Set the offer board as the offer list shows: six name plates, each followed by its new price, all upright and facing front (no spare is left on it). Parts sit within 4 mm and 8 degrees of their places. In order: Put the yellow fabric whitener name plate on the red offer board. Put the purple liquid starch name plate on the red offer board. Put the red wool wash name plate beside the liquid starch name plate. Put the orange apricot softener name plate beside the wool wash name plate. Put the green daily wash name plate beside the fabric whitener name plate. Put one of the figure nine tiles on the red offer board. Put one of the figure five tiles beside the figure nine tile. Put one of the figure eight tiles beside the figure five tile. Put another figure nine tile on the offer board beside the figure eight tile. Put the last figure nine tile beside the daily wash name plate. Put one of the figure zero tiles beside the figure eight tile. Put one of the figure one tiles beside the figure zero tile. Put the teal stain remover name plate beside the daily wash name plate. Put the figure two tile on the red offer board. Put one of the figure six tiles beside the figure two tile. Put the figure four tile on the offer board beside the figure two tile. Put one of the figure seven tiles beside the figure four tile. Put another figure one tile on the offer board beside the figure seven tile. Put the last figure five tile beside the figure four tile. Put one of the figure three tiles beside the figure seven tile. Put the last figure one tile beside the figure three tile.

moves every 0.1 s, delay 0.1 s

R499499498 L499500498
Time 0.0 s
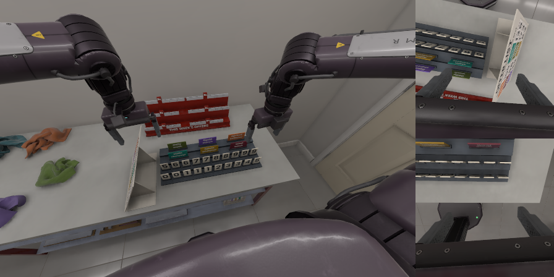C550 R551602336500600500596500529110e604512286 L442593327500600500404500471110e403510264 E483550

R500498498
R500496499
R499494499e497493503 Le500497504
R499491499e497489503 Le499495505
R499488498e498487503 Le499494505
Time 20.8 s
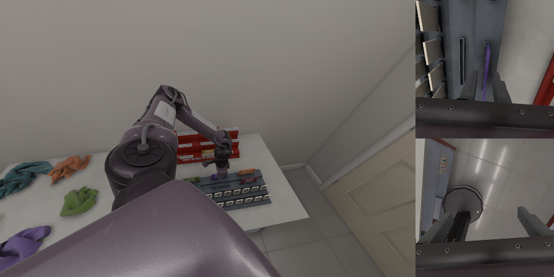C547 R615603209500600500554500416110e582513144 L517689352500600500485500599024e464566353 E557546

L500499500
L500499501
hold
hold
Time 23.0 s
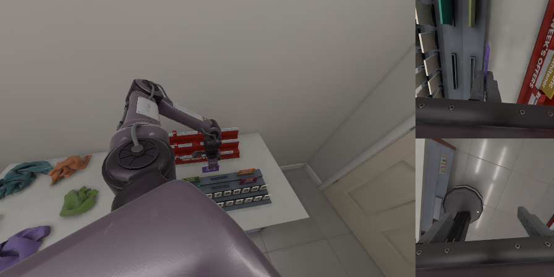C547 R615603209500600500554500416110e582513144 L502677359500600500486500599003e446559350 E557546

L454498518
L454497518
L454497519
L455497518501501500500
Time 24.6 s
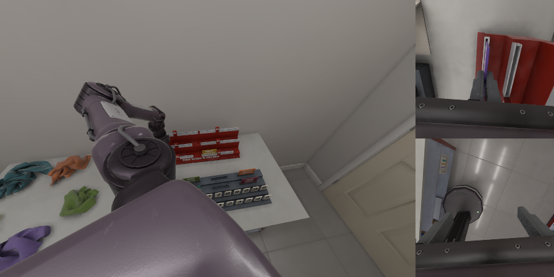C547 R615603209500600500554500416110e583513145 L432678389500600499488501599003e424555336 E557546

hold
hold
hold
L500499499
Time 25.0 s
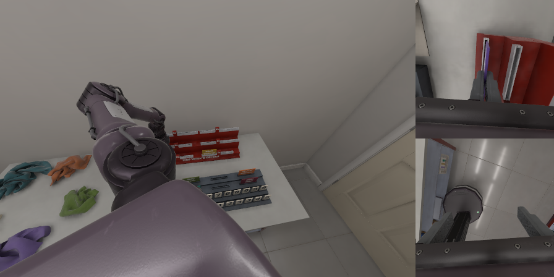C547 R615603209500600500554500416110e582513145 L432679389500600500488500599003e424555336 E557546

L500502499
L501506499
L502510498
L502512498
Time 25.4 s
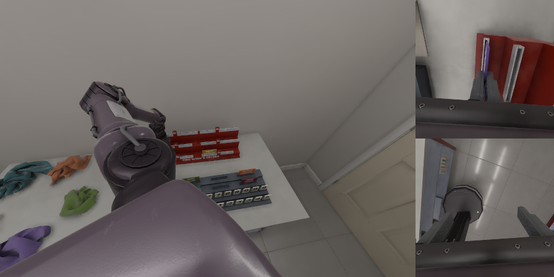C547 R615603209500600500554500416110e583513145 L432681389500600499487501599003e425556338 E557546

L500511499
L499509499
L499509499
L500510498
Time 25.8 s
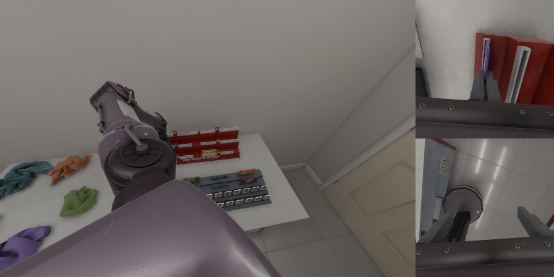C547 R615603209500600500554500416110e582513144 L432686389500600499488501599003e430557341 E557546

L500509499
L500507499
L500504498
L500501499
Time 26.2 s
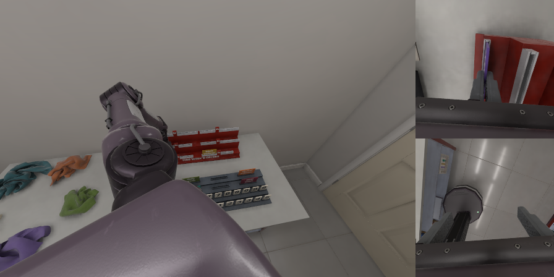C547 R615603209500600500554500416110e582513145 L432691389500600499488501599003e434559343 E557546

hold
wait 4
L499499498
hold
hold
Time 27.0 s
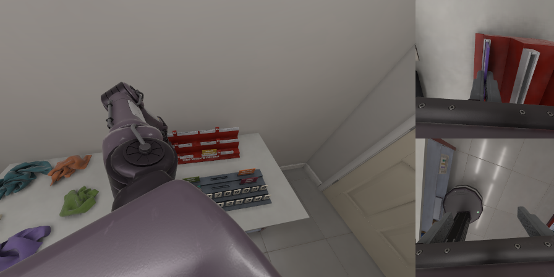C547 R615603209500600500554500416110e582513145 L432691389500600500488500599003e434559344 E557546

hold
L500499498500500500521
hold
hold
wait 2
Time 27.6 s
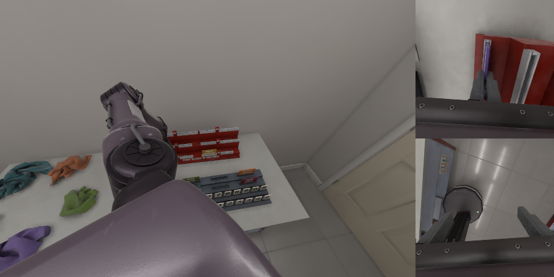C547 R615603209500600500554500416110e582513145 L432691389500600500488500599009e434559344 E557546

hold
hold
hold
L500494499
L500486499
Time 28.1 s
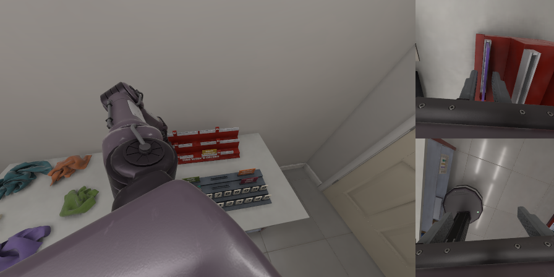C547 R615603209500600500554500416110e582513144 L432691389500600499488501599024e434559344 E557546

L504478497
L510472495e480488486
L522475491e486489489
L538487486
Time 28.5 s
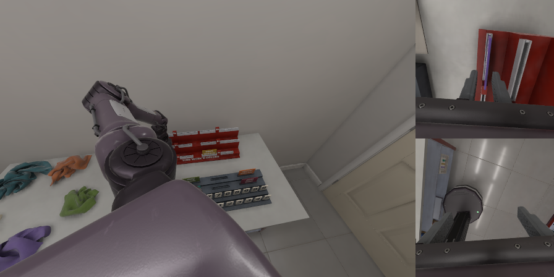C547 R615603209500600500554500416110e583513144 L436681388500600500487500599024e427556338 E557546

L549496483
L552498483500499500500
L551499483
L549498482
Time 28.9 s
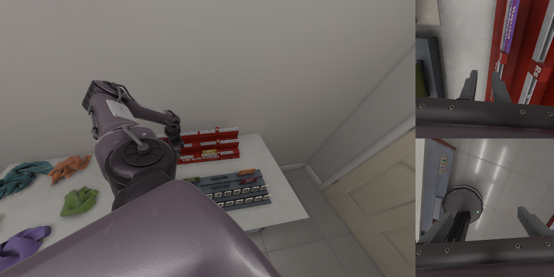C547 R615604209500600500554500416110e583513145 L457679381500600500487500599024e426555338 E557546

L549498481
L549498482
L550498482
L551498482
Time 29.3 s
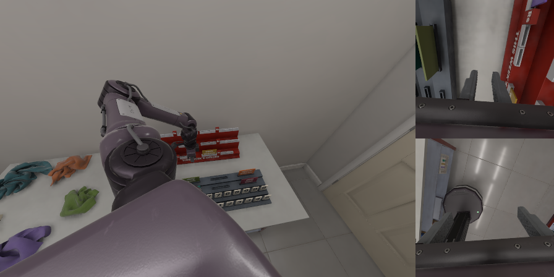C547 R615603209500600500554500416110e583513145 L479679373500600500487500599024e433557343 E557546

L551498482
L549498482
L549498482500499500500
L549498482
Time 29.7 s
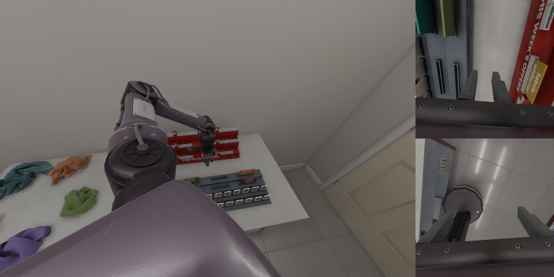C547 R615604209500600500554500416110e582513145 L499679367500600500487500599024e445560349 E557546

L549498483
L550498483
L549498483e544507505
L550498482e547504503
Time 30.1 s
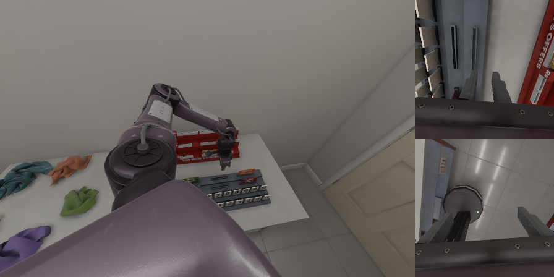C547 R615604209500600500554500416110e582513144 L524678358500600500486500599024e461564353 E557546

L549498482
L549498483
L546500484
L541502485500499499500
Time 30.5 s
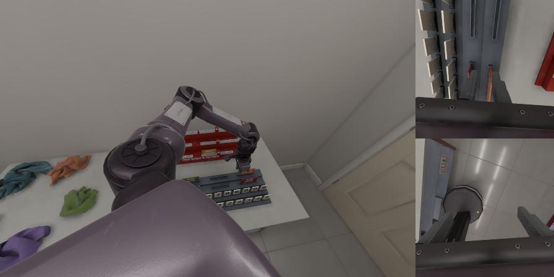C547 R615603209500600500554500416110e581513144 L546677351500600500486500599024e481566353 E557546

L531504488
L522506492
L514507495
L506507497
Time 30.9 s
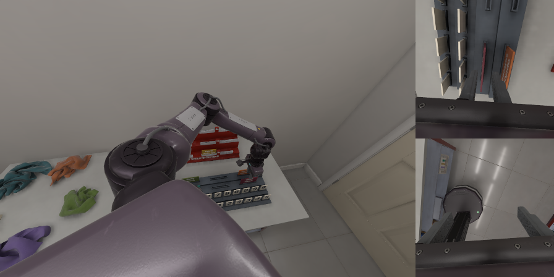C547 R615603209500600500554500416110e581513144 L559680346500600500485500599024e495570349 E557546

L501505499
hold
hold
hold
hold
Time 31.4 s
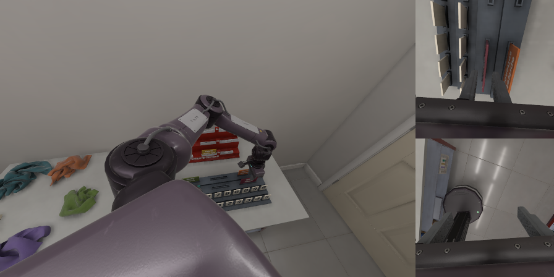C547 R615603209500600500554500416110e581513144 L560682346500600500485500599024e497571348 E557546

hold
L498499500
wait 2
L499500500
hold
L499501499
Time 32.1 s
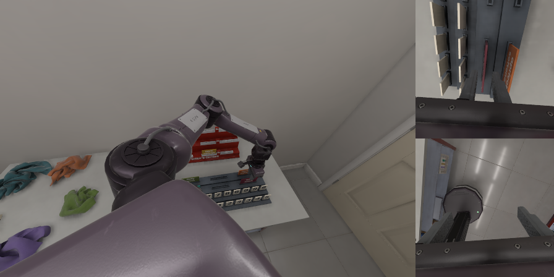C547 R615603209500600500554500416110e581513144 L560682346500600500485500599024e497571348 E557546

L500511499
L501522499
L500523499
L500517500
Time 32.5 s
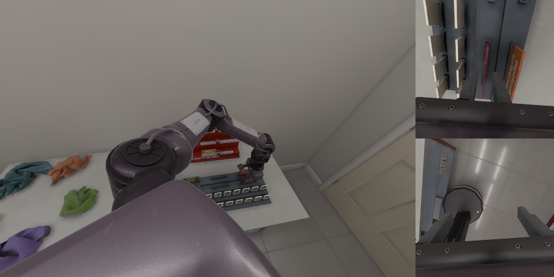C547 R615603209500600500554500416110e581513144 L561688346500600500485500599024e499574346 E557546

L499508500
hold
hold
hold
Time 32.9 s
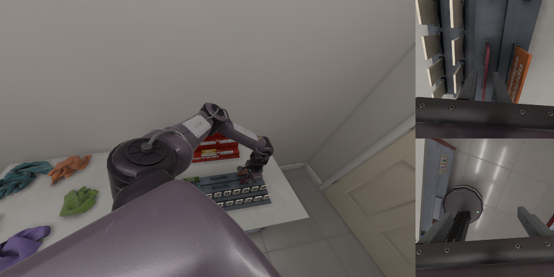C547 R615603209500600500554500416110e581513144 L560692346500600500485500599024e500577345 E557546

L499499500500500500476
hold
hold
hold
hold
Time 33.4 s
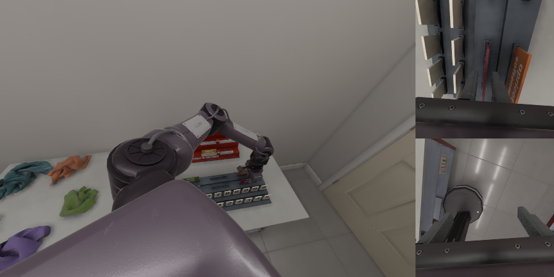C547 R615603209500600500554500416110e581513144 L560692346500600500485500599015e500577345 E557546

hold
L499498499
L499491499e503493501
L498482500
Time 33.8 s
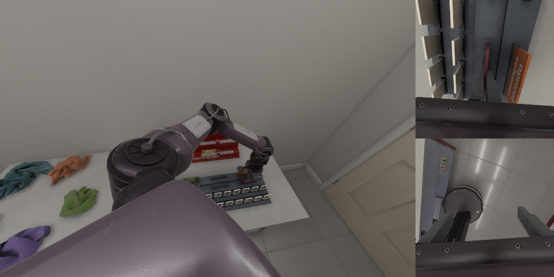C547 R615603209500600500554500416110e581513144 L560692346500600500485500599003e500577345 E557546

L493472502
L486465505
L476463509
L467464513
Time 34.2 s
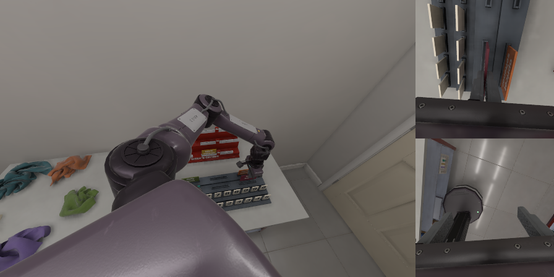C547 R614603209500600500554500416110e581513144 L558680347500600500485500599003e494570349 E557546

L459470517
L455478518
L452487519e458487503
L451493520500501500500
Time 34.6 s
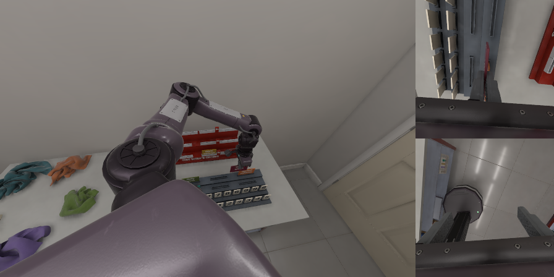C547 R615603209500600500554500416110e581513144 L544668353500600500485500599003e475562354 E557546

L451496520
L451496519
L450496519
L450496520
